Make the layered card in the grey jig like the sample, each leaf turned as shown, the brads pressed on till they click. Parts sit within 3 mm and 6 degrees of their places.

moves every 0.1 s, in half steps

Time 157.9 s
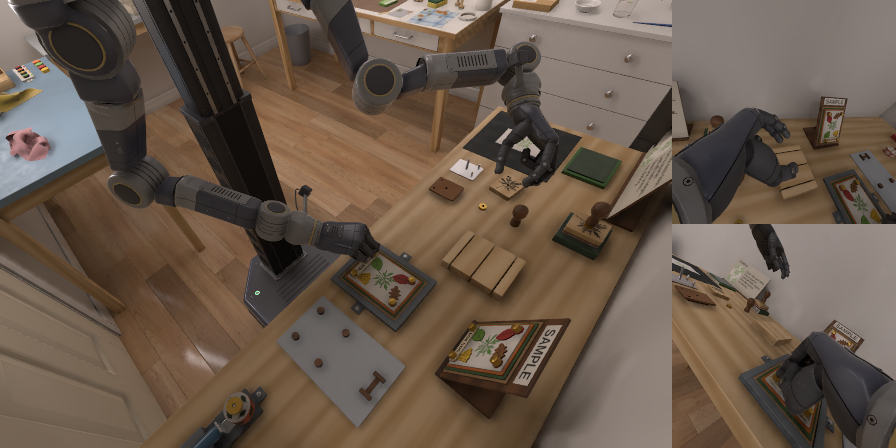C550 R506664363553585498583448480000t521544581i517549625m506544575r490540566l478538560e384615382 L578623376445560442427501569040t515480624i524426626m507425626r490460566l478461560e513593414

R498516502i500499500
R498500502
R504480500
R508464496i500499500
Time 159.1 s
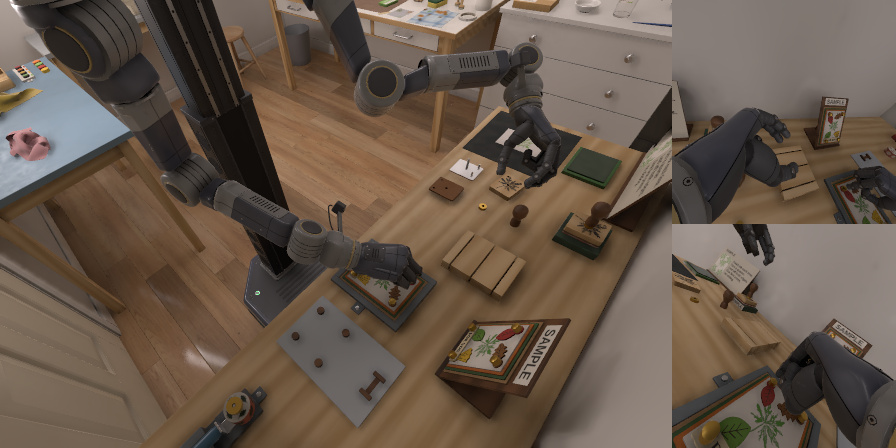C550 R526662344551586498584450481000t521544581i517548625m506544575r490540566l478538560e410619385 L578624375445560442427500569040t515480624i524426626m507425626r490460566l478461560e513593413

R498526502
R498522502
R496526502i500499500
R496532502
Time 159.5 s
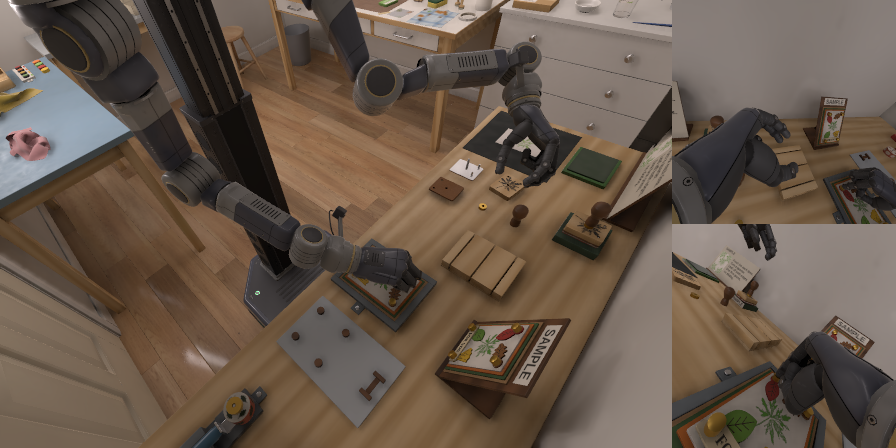C550 R526665344552585497584448481000t521544581i517549625m506544575r490540566l478538560e411619385 L578623376445560442427500569040t515480624i524426626m507425626r490460566l478461560e513593413

R496532502
hold
hold
R496530502500500506500
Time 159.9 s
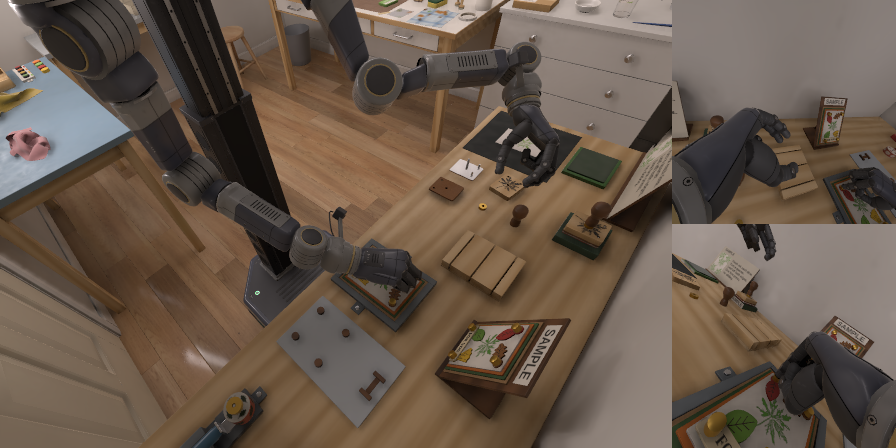C550 R526665344553585497583448481000t521544581i517548625m506544575r490540566l478538560e411619384 L578624376445560442427500569040t515480624i524426626m507425626r490460566l478461560e513593414

hold
hold
hold
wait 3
R494516502
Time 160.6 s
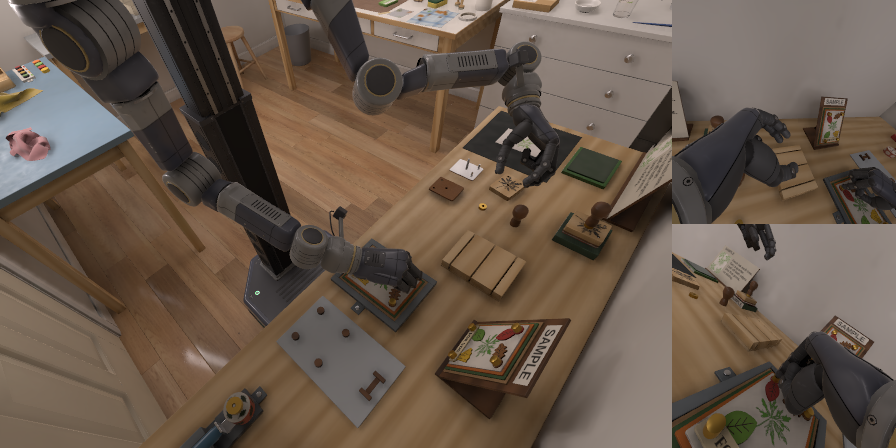C550 R526665344552585497583448480000t521544581i517547624m506544575r490540566l478538560e411619384 L578623376445560442427501569040t515480624i524426626m507425626r490460566l478461560e513593413

R494502502
R496482500
R490464496
R469466473i500501500
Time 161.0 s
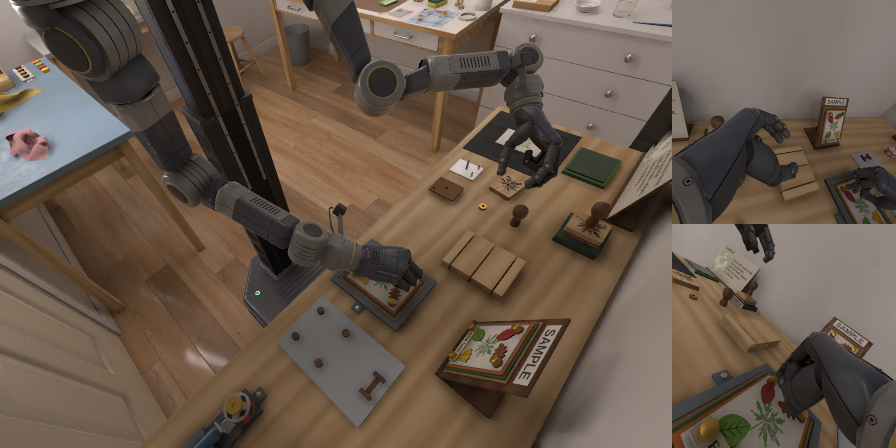C550 R525661344550586497584450481000t521544581i517547624m506544575r490540566l478538560e410619385 L579624375445560442427500569040t515480624i524426626m507425626r490460566l478461560e513593413

R447484450
R446500446
R459510455i500502501
R475522477i500502501
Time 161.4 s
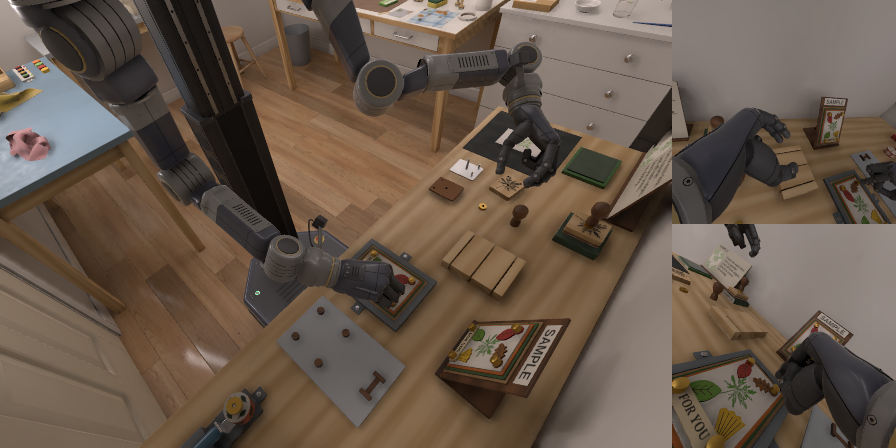C550 R515660333550586497584450481000t521544581i518546624m506544575r490540566l478538560e408619386 L578624375445560442427500569040t515480624i524426626m507425626r490460566l478461560e513593413

R492528492
R498526500
R498522502
R496526502i499500500
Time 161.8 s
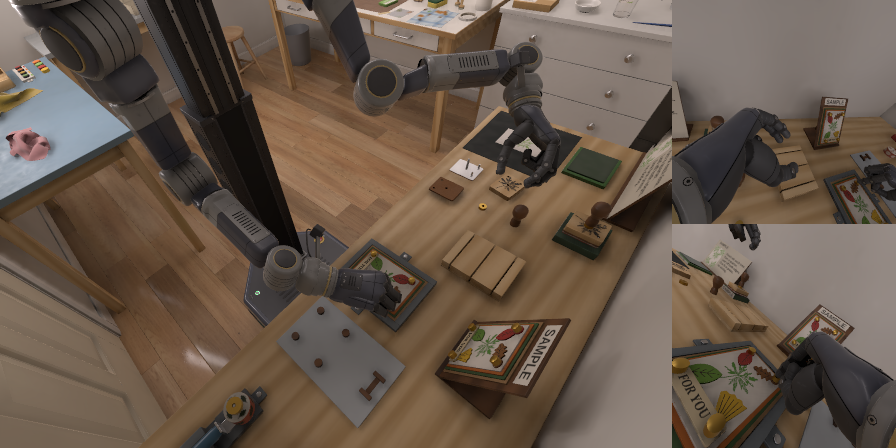C550 R514664332551586497584449481000t521544581i518548625m506544575r490540566l478538560e409619385 L578624376445560442427500569040t515480624i524426626m507425626r490460566l478461560e513593413

R496532502
R498532500
hold
hold
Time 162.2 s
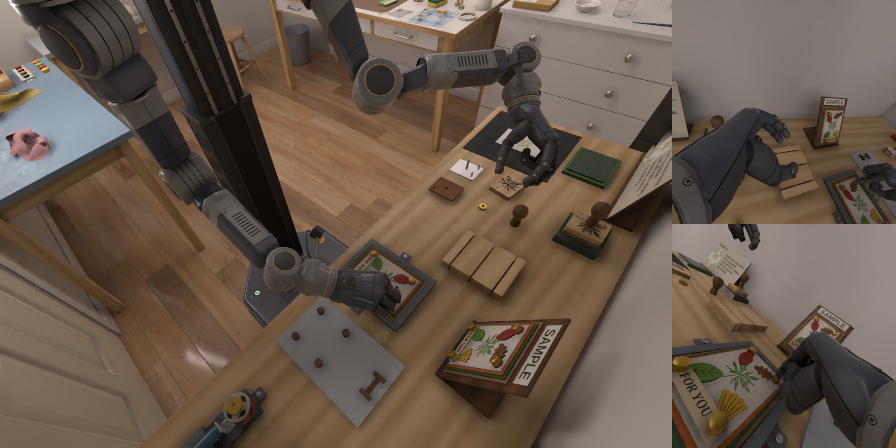C550 R514665332552585497583448481000t521544581i517549625m506544575r490540566l478538560e409619385 L578624376445560442427501569040t515480624i524426626m507425626r490460566l478461560e513593414

hold
R496516502
R496500502
R496480502i500498499
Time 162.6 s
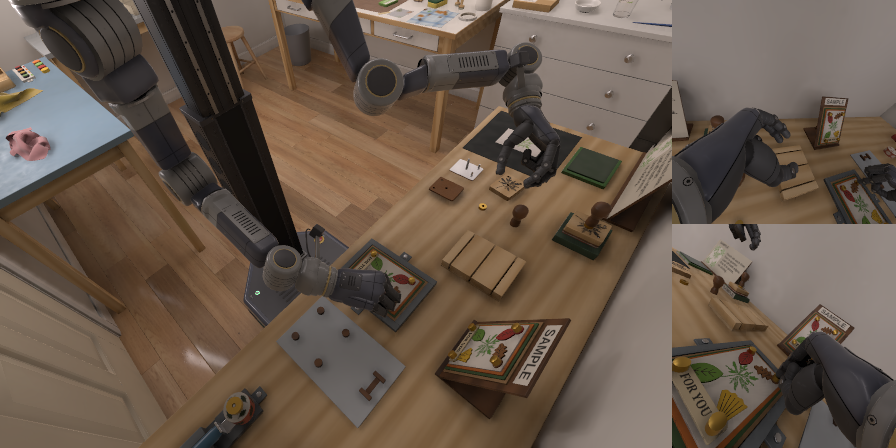C550 R514664332551586497584450480000t521544581i517549625m506544575r490540566l478538560e409619385 L578624375445560442427500569040t515480624i524426626m507425626r490460566l478461560e513593414

R490460504i500498499
R462450515
R431454528
R413458532i500499500
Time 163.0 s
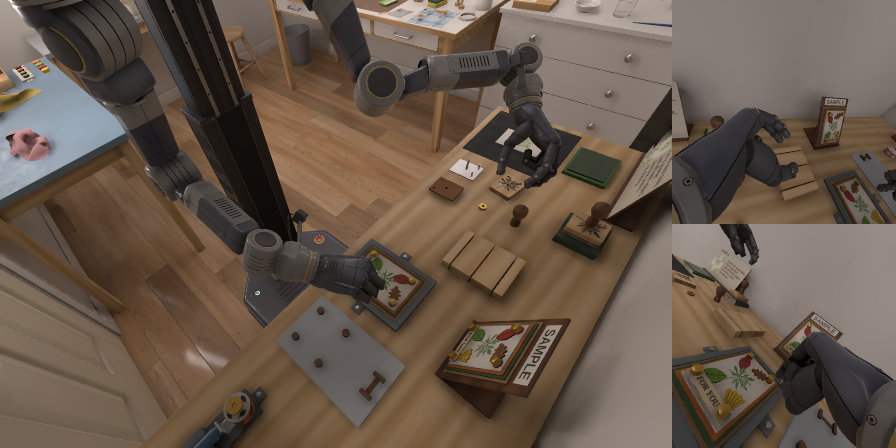C550 R504654336550586497584450481000t521544581i517547624m506544575r490540566l478538560e399618389 L578624375445560442427500569040t515480624i524426626m507425626r490460566l478461560e513593413

R409462533
R411462531i500501500
R413462530
R415464530e423464532
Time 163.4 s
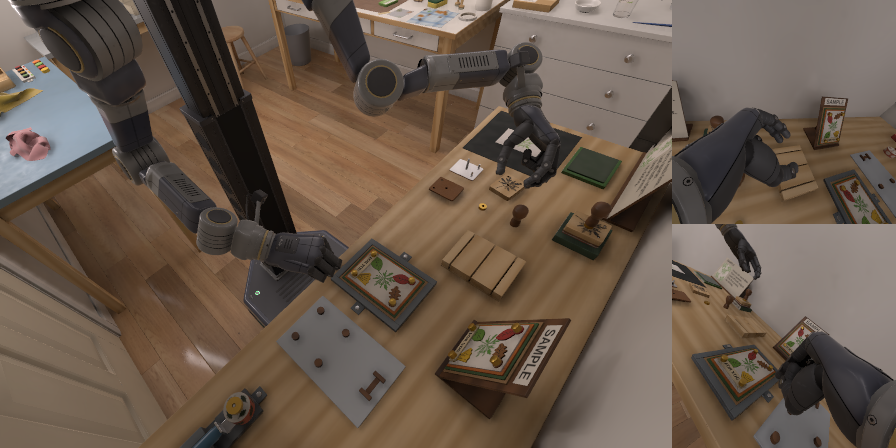C550 R484646343550586497584450480000t521544581i518546624m506544575r490540566l478538560e380613398 L578624375445560442427500569040t515480624i524426626m507425626r490460566l478461560e513593413

R423468528i500502501
R443476522i500502501
R464486513
R482494507
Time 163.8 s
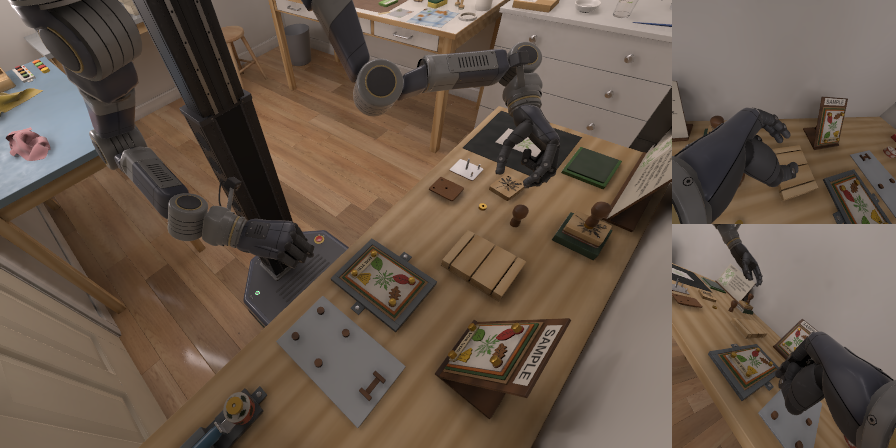C550 R473641347550586497584450480000t521544581i518548624m506544575r490540566l478538560e369606404 L578624375445560442427500569040t515480624i524426626m507425626r490460566l478461560e513593413

R492498502
hold
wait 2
Rt500500502i499503501
Rt499498517i498517504m500501511r500499505
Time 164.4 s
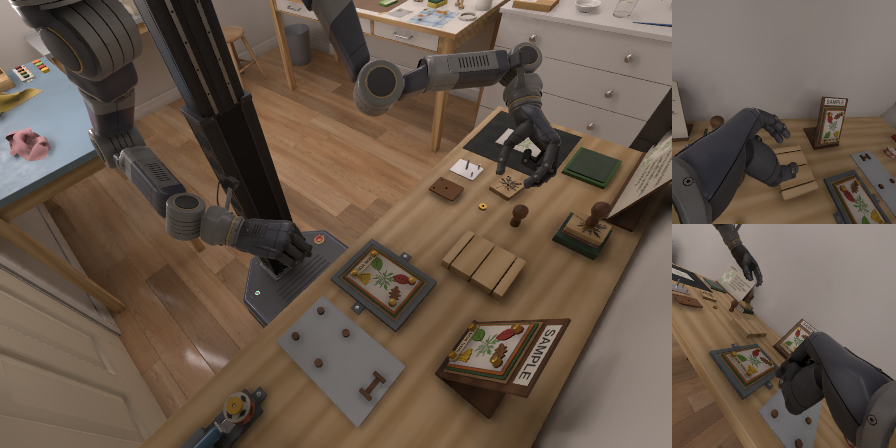C550 R472641347550586497584450480000t521544581i517548625m506544575r490540566l478538560e368605404 L578624375445560442427500569040t515480624i524426626m507425626r490460566l478461560e513593413

Rt497481538i500538504m499513534r499501524l501498514
Rt495458539i502547499m498544546r497527550l499511538
Rt496449523i504536497m499557536r497555549l494543546
Ri502522495m499546514r498563526l494564525
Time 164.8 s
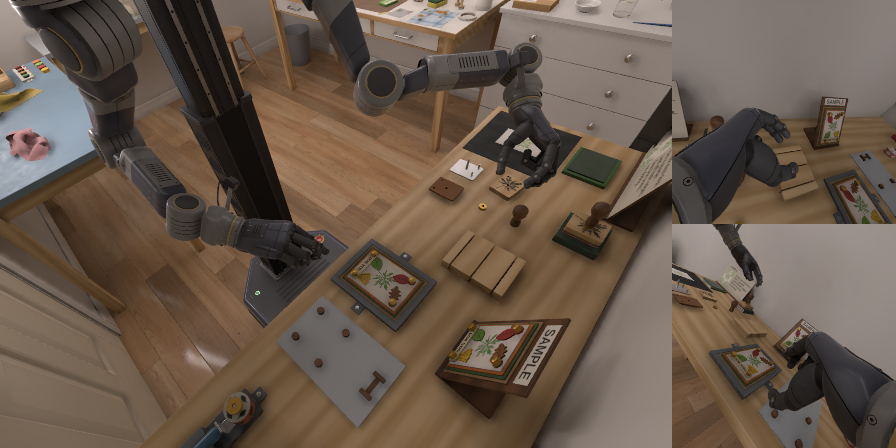C550 R473641347550586497584450480068t516506625i518594627m504583624r488565618l476551601e368605404 L578624375445560442427500569040t515480624i524426626m507425626r490460566l478461560e513593413

Rt499482498i503512497m500523502r500535504l496552502
Rm500508499r500517497l499523494
Rl500507497
Rl500503498
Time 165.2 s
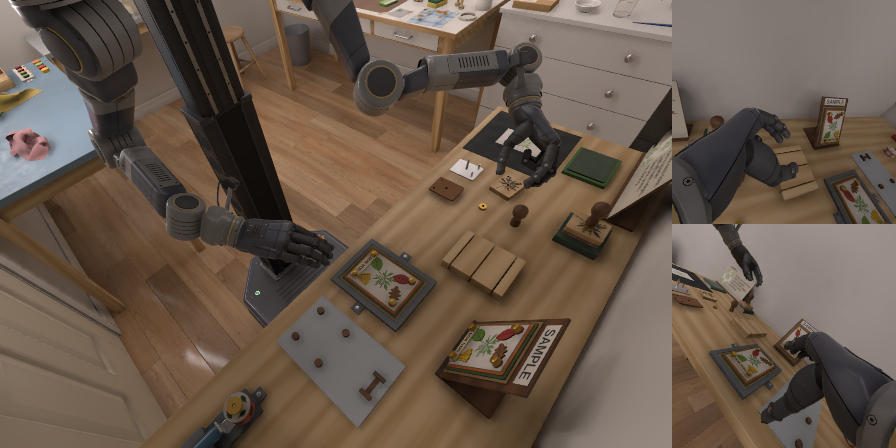C550 R473641347550586497584450480096t515488623i521605624m504606625r487605622l472602604e368605404 L578624375445560442427500569040t515480624i524426626m507425626r490460566l478461560e513593413

hold
hold
hold
hold
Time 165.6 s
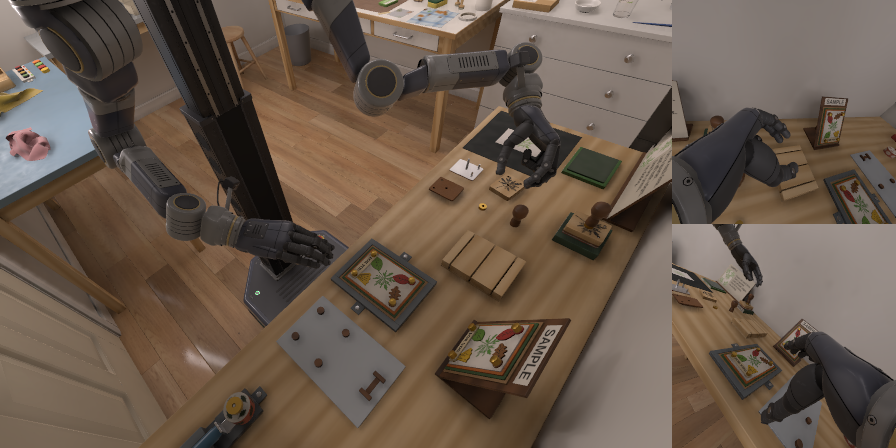C550 R473641347550586497584450480096t515488623i521605624m504606625r487606621l473601604e368605404 L578624375445560442427500569040t515480624i524426626m507425626r490460566l478461560e513593413

hold
hold
hold
hold
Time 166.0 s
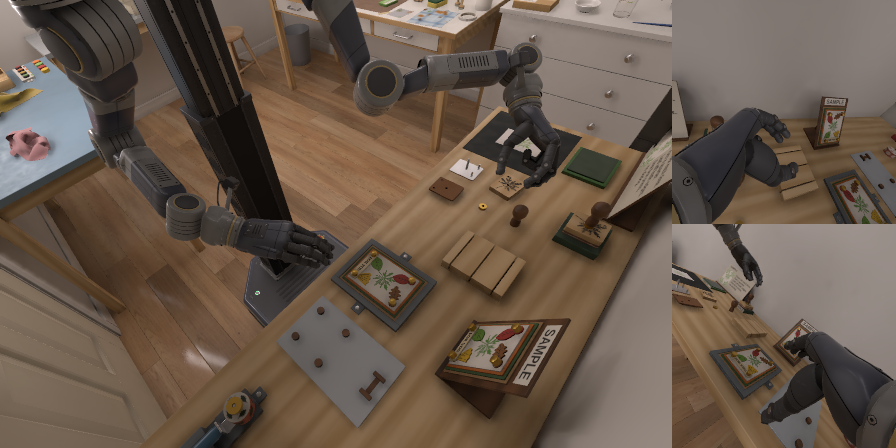C550 R473641347550586497584450480096t515488623i521605624m504606625r487606621l473601604e368605404 L578624375445560442427500569040t515480624i524426626m507425626r490460566l478461560e513593413

hold
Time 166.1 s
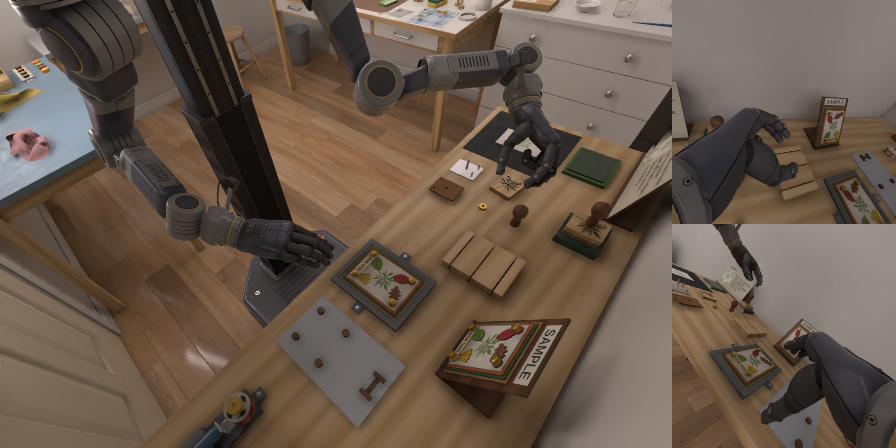C550 R473641347550586497584450480096t515488623i521605624m504606625r487606621l473601604e368605404 L578624375445560442427500569040t515480624i524426626m507425626r490460566l478461560e513593413

hold
hold
hold
hold
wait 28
done
